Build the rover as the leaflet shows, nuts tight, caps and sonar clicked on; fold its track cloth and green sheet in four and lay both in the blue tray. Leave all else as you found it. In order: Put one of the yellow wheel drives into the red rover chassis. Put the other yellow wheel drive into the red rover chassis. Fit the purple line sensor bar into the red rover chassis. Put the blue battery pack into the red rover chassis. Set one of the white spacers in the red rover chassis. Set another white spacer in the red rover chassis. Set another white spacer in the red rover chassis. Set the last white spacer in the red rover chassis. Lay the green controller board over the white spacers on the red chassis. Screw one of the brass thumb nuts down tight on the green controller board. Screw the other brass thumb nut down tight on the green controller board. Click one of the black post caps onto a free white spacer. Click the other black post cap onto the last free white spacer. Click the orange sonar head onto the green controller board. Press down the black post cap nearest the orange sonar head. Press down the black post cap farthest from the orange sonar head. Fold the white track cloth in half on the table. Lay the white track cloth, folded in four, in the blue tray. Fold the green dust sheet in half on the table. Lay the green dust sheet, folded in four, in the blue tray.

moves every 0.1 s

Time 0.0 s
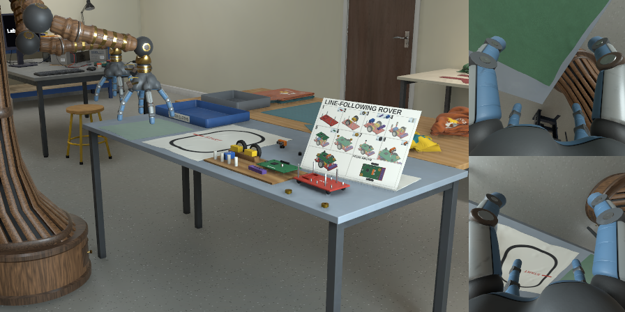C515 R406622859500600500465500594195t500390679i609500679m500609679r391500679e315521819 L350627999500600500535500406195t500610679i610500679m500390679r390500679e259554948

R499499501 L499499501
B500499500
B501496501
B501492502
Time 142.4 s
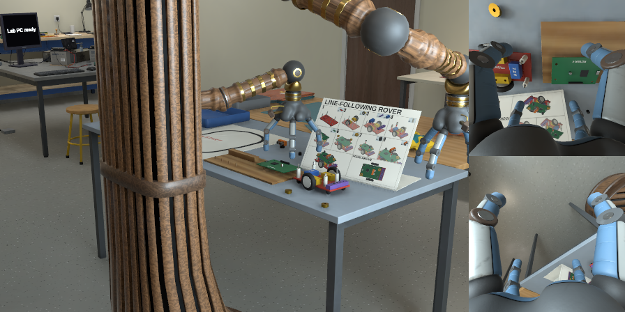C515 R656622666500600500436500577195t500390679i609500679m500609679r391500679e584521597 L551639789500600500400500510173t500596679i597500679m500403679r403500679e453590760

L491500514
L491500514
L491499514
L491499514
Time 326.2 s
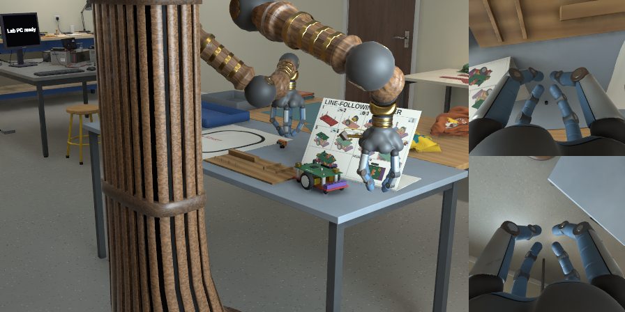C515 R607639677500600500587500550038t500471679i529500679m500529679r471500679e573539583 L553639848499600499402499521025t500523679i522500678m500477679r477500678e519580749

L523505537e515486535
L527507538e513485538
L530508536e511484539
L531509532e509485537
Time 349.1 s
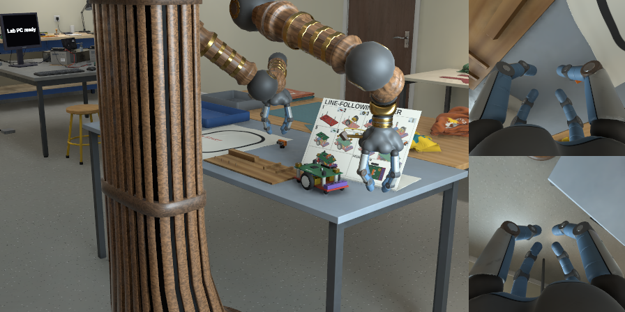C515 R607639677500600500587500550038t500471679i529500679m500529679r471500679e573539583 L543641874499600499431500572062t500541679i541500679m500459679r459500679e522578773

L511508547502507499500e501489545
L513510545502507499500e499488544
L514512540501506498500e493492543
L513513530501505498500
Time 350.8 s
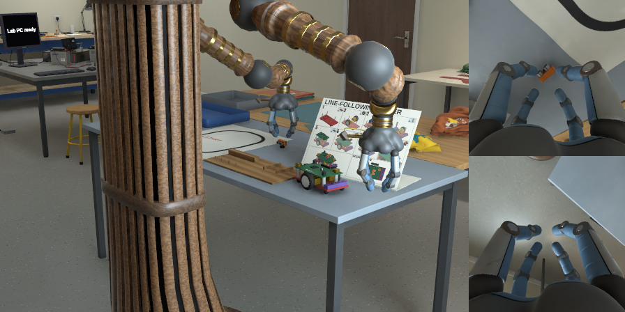C515 R607639677500600500587500550038t500471679i529500679m500529679r471500679e573538583 L551652899500600500443500582058t500539678i539500678m500461678r461500678e519573800

L498511500t500499500i499500500m500501500r501500500
L498512500t500496499i493500498m500506498r506500498
L498512500t500502501i503500501m500497501r497500501
L499512500i503500501m500498501r498500501
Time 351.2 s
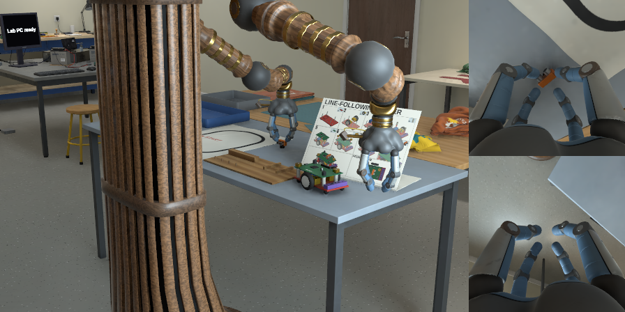C515 R607639677500600500587500550038t500471679i529500679m500529679r471500679e573538583 L551657899500600500443500582052t500536678i535500678m500465677r465500677e517574801

L499511500
L498509500
L498507500m500499501
hold
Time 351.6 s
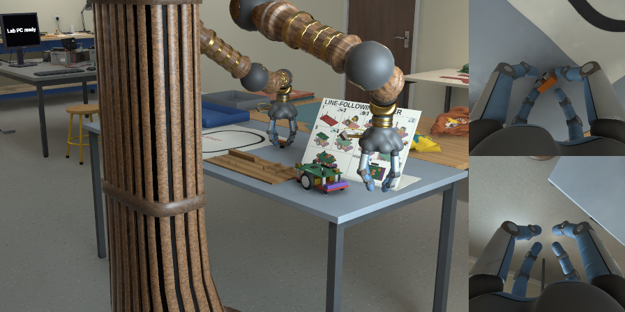C515 R607639677500600500587500550038t500471679i529500679m500529679r471500679e573538583 L551661899500600500443500582056t500538679i538500679m500462679r463500678e516575802

hold
hold
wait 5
Lt500495502m500504501
Lt500494501
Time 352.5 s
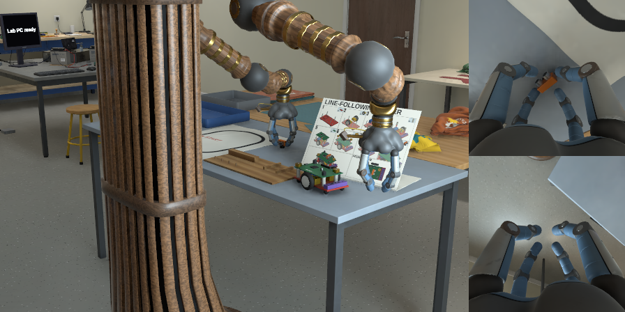C515 R607639677500600500587500550038t500471679i529500679m500529679r471500679e573538583 L551661899500600500443500582052t500535680i538500679m500463680r463500678e516576802

Lt500494501m500504500
Lt500494501m500504500
Lt500494501m500504501
Lt500494500m500504500
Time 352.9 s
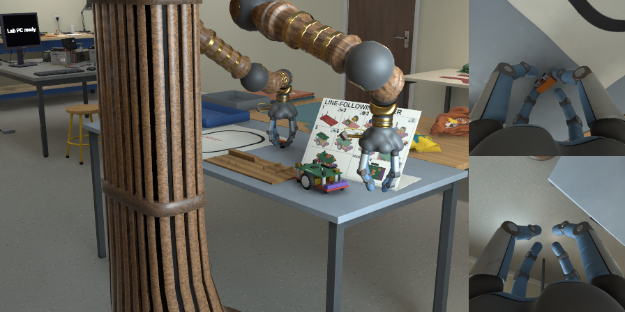C515 R607639677500600500587500550038t500471679i529500679m500529679r471500679e573538583 L551661899500600500443500582043t500529681i538500679m500466681r463500678e516576802

Lt500493500m500504500
Lt500493499m499504500
Lt500492499
Lt500492499
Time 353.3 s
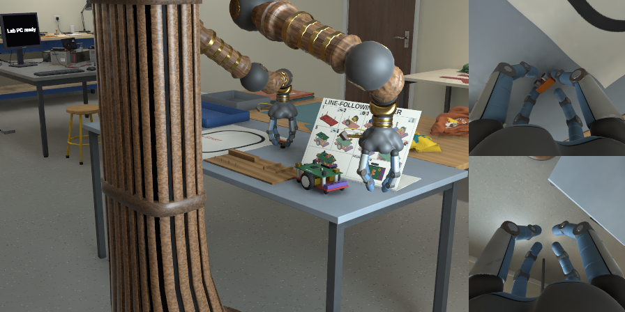C515 R607639677500600500587500550038t500471679i529500679m500529679r471500679e573538583 L551661899500600500443500582041t500526683i538500679m500465683r463500678e516575802

Lt500492499
Lt500492499
hold
L499497499
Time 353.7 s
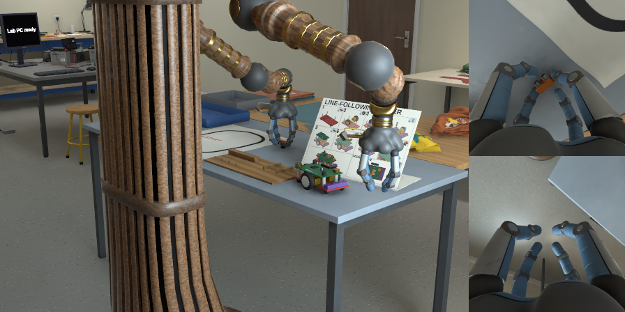C515 R607639677500600500587500550038t500471679i529500679m500529679r471500679e573539583 L551660899500600500443500582041t500524684i538500679m499463683r463500678e516575802

L499493499
L499490500e505494500
L498487500
L496482495500498500500
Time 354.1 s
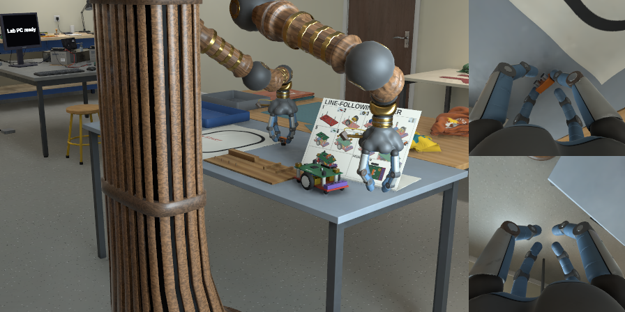C515 R607639677500600500587500550038t500471679i529500679m500529679r471500679e573539583 L551656899500600500442500582041t500524684i538500679m499462684r463500678e518574801

L493478489500494500500
L490475481500491500500
L488474474499488500500
L488478466499487501500e508502466
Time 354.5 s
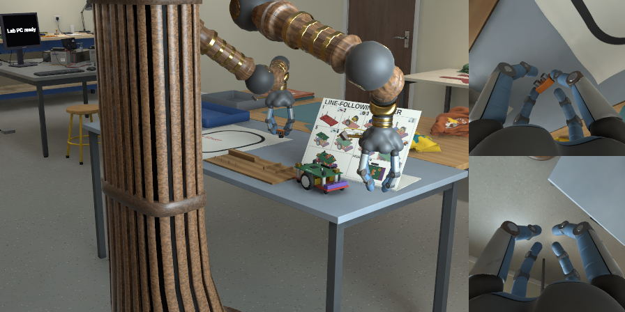C515 R607639677500600500587500550038t500471679i529500679m500529679r471500679e573538583 L547645889501600501430500572041t500524684i538500679m499462684r463500678e520576790

L489484460499486501500e507503461
L490488456499486501500e504506458
L491490453499486501500e501506457
L493491452499486501500e500504457
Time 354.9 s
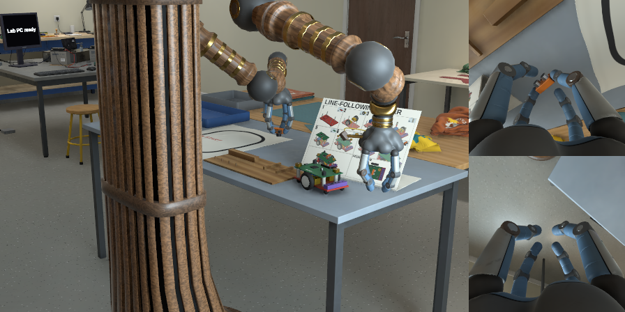C515 R607639677500600500587500550038t500471679i529500679m500529679r471500679e573539583 L543639869501600501417500555041t500524684i538500679m499462684r463500678e522579770

L495493453498487501500e499502458
L497495454498487501500e498500460
L499495454499486501500e497497459
L501495454499486501500e497495459
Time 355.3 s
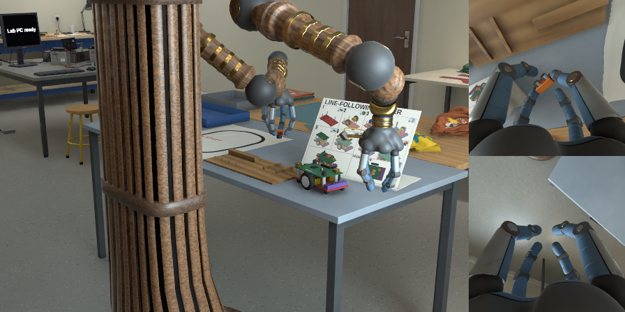C515 R607639677500600500587500550038t500471679i529500679m500529679r471500679e573538583 L542637849501600502407500537041t500524684i538500679m499462684r463500678e520579750

L503495453499486501500e496494459
L505496453498486501500e495492459
L506496453498486500500e494490460
L507497453499486500500e493489459
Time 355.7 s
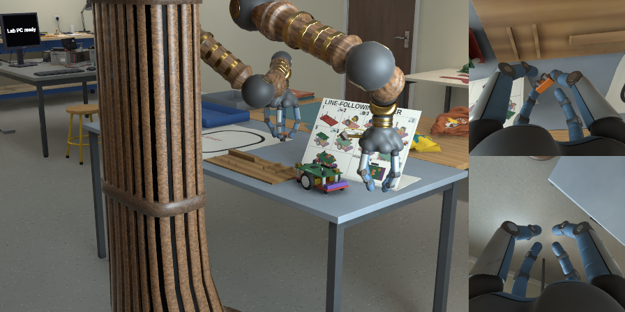C515 R607639677500600500587500550038t500471679i529500679m500529679r471500679e573538583 L545635828501600501401501516041t500524684i538500679m499462684r463500678e517577731

L509497454499486501500e493487460
L511498455499486501500e493485463
L513499456499486500500e492484465
L514500457499487500500e491484468
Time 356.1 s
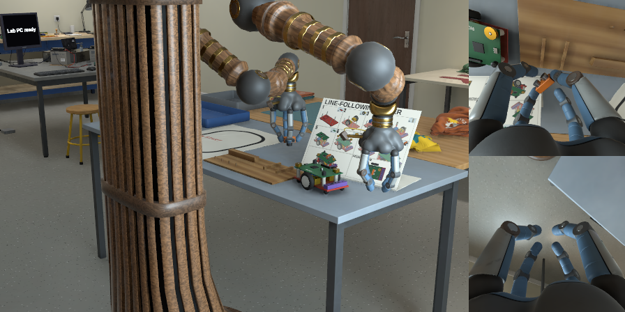C515 R607639677500600500587500550038t500471679i529500679m500529679r471500679e574539583 L550635808501600501400501494041t500524684i538500679m499462684r463500678e512571713

L516499458499487501500e492484470
L518500459500486501500e492483472
L519500459500487500500e491483474
L520499458499487500500e491483476
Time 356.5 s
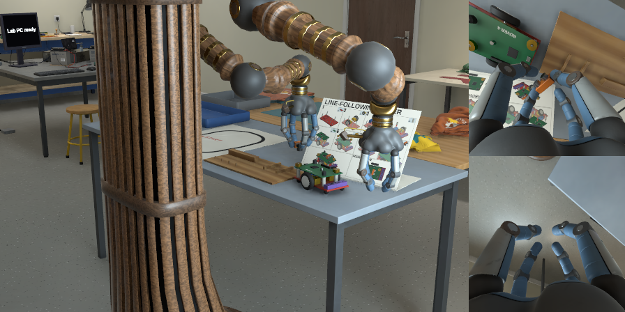C515 R607639677500600500587500550038t500471679i529500679m500529679r471500679e574539584 L559635789500600501404500473041t500524684i538500679m499462684r463500678e508563700

L520500458499487500500e492484478
L520500459500488500500e492484479
L520501460500488500500e492485481
L520503460500490499500e492487484
